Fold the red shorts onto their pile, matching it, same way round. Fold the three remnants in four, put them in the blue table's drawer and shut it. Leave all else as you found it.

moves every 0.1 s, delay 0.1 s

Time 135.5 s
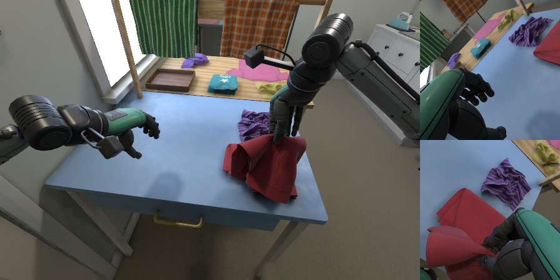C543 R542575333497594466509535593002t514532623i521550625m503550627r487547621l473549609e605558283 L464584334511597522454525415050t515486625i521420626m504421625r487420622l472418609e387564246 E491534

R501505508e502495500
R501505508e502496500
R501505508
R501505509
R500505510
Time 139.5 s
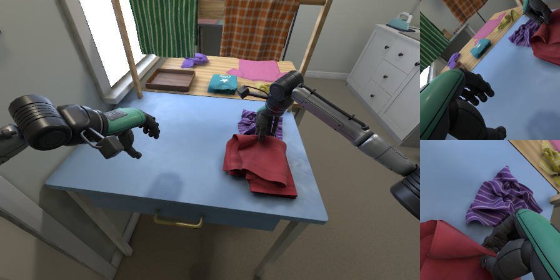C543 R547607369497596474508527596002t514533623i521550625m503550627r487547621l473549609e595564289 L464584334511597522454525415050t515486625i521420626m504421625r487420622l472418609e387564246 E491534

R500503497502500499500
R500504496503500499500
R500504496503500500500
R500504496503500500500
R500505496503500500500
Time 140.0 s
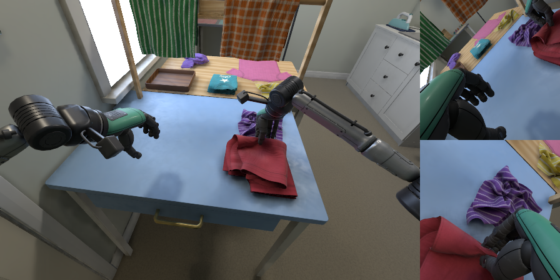C543 R547609368498598478509522597002t514533623i521550625m503550627r487547621l473549609e597565287 L464584334511597522454525415050t515486625i521420626m504421625r487420622l472418609e387564246 E491534

R500504496503500500500
R500504496503500500500
R500504495503500500500
R500504495504500500500
R500505495504501499500
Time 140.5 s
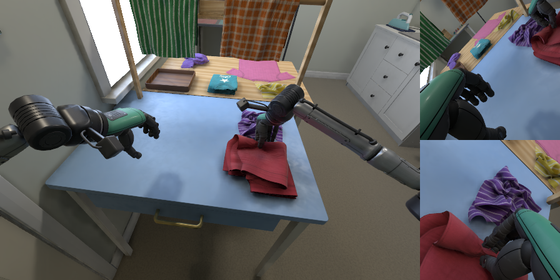C543 R547611366498599484509516598002t514533623i521550625m503550627r487547621l473549609e600566284 L464584334511597522454525415050t515486625i521420626m504421625r487420622l472418609e387564246 E491534

R500505495503500499500
R500505496501500500500
hold
hold
Rt506538482i497476487l500501500
R501504499t504527489i498487493m501495495r499507501l498507501
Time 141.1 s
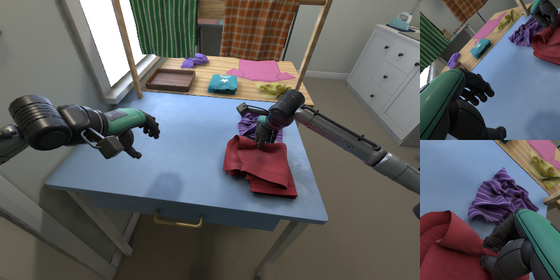C543 R547611365499599489509511599002t514533623i521550625m503550627r487547621l473549609e602567282 L464584334511597522454525415050t515486625i521420626m504421625r487420622l472418609e387564246 E491534

R501505500t502504499i500509500m501515501r499517501l497516502
R501505502t501485501i501521501m500527501r499525501l500527500
R501504503t502481502i503524500m501521500r500518500
R501502505t501479501i502522499m501514498r502509499
R501500504t501485500i501510499m501505498r501508499l501506499
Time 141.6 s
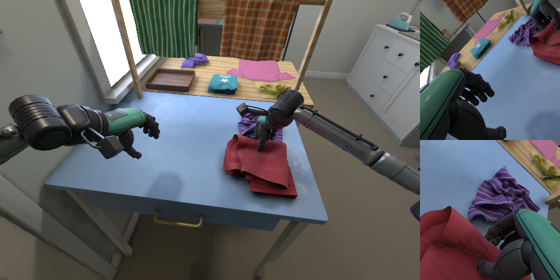C543 R547613366499599488509512599036t515522624i521572626m503573627r486570622l472575610e601567282 L464584334511597522454525415050t515486625i521420626m504421625r487420622l472418609e387564246 E491534

R500499503i500502499
R500499503t500494500i500498500m500501500r500505500
R500500503
R501500503t499500500
R501500503t500502500
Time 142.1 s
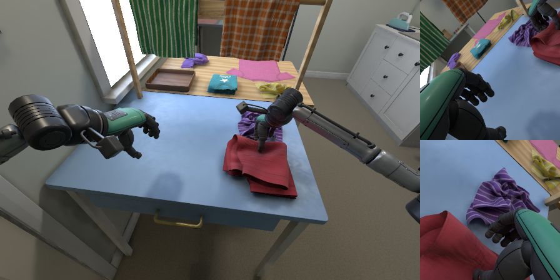C543 R547613368499599488509512599051t516510624i521576625m504577625r487577622l473579609e600567283 L464584334511597522454525415050t515486625i521420626m504421625r487420622l472418609e387564246 E491534

Rt500503500
R500499501t500504500
R500494500t500505500
R500488500t499505500
R500482499
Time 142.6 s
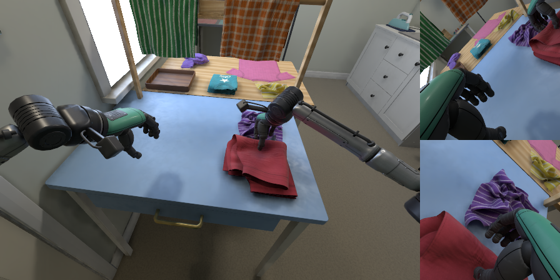C543 R547611369499599488509512599047t516515624i521576625m504576625r488577622l473579609e599567284 L464584334511597522454525415050t515486625i521420626m504421625r487420622l472418609e387564246 E491534

R500479498
R500475495502500499500
R499472491505500499500
R499471488506500500500
R499474487506500500500
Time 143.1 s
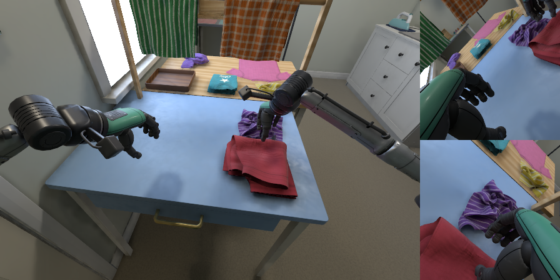C543 R547598366499600493509507599044t515517624i521576625m504576625r488577622l473579609e602564284 L464584334511597522454525415050t515486625i521420626m504421625r487420622l472418609e387564246 E491534

R499484491
hold
hold
hold
R494503483499501500500
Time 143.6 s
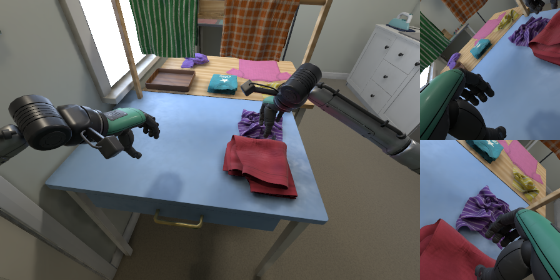C543 R547592363499600497509503600044t515517624i521576625m504576625r488577622l473579609e605562282 L464584334511597522454525415050t515486625i521420626m504421625r487420622l472418609e387564246 E491534

R488507466498502500500
R485509459497502500500
R485510459496502500500
R486510460496502500500e505502493
R487511462496502501500e504502494
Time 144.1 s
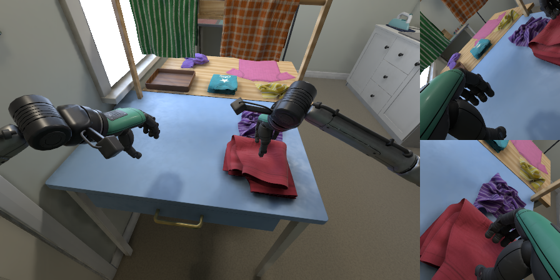C543 R540597345499600493513507599044t515517624i521576625m504576625r488577622l473579609e607564278 L464584334511597522454525415050t515486625i521420626m504421625r487420622l472418609e387564246 E491534

R490514472496502501500e502504495
R494518483496501500500
R496520488496501500500
R496519490497501501500
R498514494
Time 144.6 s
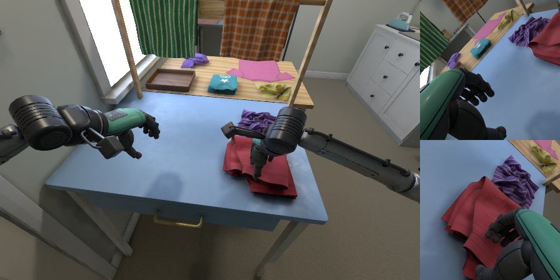C543 R536606333498599486515514598044t515517624i521576625m504576625r488577622l473579609e608566275 L464584334511597522454525415050t515486625i521420626m504421625r487420622l472418609e387564246 E491534

R500510498499500500500
R500508499
R499508500
R500508500
R500507500
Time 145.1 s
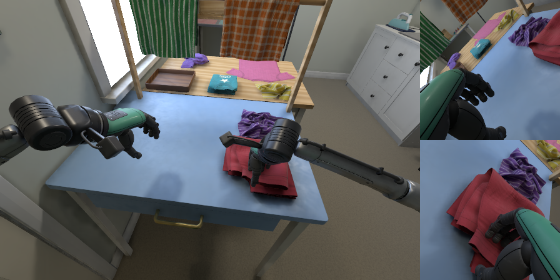C543 R536611332498599485516515598044t515517624i521576625m504576625r488577622l473579609e608568274 L464584334511597522454525415050t515486625i521420626m504421625r487420622l472418609e387564246 E491534

R500505499
hold
Ri500501501
R500504499
Ri500502501m500501501
R500503499
R501501499
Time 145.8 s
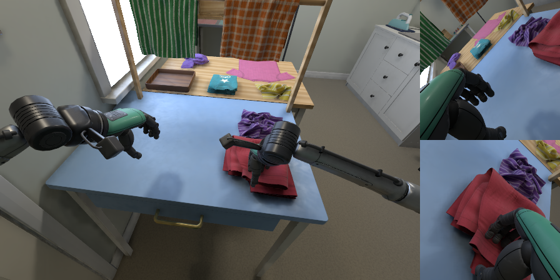C543 R536612332498599486516514598043t515517624i521575625m504576625r488577622l473579609e608569274 L464584334511597522454525415050t515486625i521420626m504421625r487420622l472418609e387564246 E491534

R502501497
R503502496i500502500
R504502495i499502500
R505502494
R505502494
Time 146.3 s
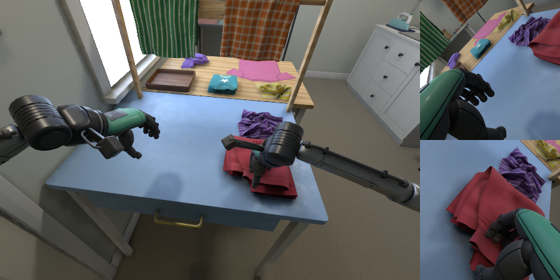C543 R536611331498599486515514598045t515517624i521577626m504577625r488577622l473579609e609568273 L464584334511597522454525415050t515486625i521420626m504421625r487420622l472418609e387564246 E491534

R504502495
R504502495
R505502495i500499500
R504502496m499500500
hold
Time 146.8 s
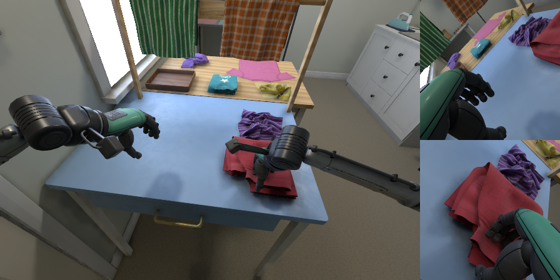C543 R539611328498599486515514598045t515517624i521578626m504577626r488577622l473579609e611566271 L464584334511597522454525415050t515486625i521420626m504421625r487420622l472418609e387564246 E491534

Ri500498500
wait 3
Ri500498499
hold
hold
R502502497
R503502495i501499500m501500500
R504501494
R505501495
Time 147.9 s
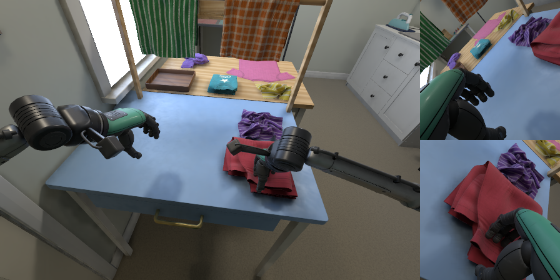C543 R539612327498599486515514598044t515517624i521576625m504577625r488577622l473579609e612566270 L464584334511597522454525415050t515486625i521420626m504421625r487420622l472418609e387564246 E491534

R504502495
R504502495i500499501m499499501
R504502495i499499501
R504502495
R503502496i499500500m499499500
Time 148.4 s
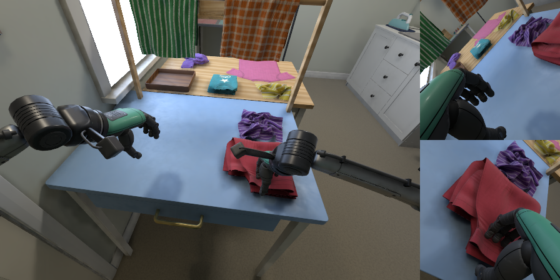C543 R541612325498599486515514598044t515517624i522576626m504577626r488577622l473579609e614564268 L464584334511597522454525415050t515486625i521420626m504421625r487420622l472418609e387564246 E491534

hold
hold
hold
R502499498
R502496498
R501494499
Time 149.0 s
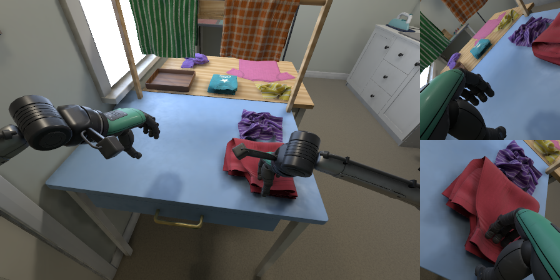C543 R542611324498599486515515598044t515517624i521576626m504576625r488577622l473579609e615564267 L464584334511597522454525415050t515486625i521420626m504421625r487420622l472418609e387564246 E491534

R500493500
R500492500
R501491500i500501500m501500500
R505482502502500500500
R508473503504499499500
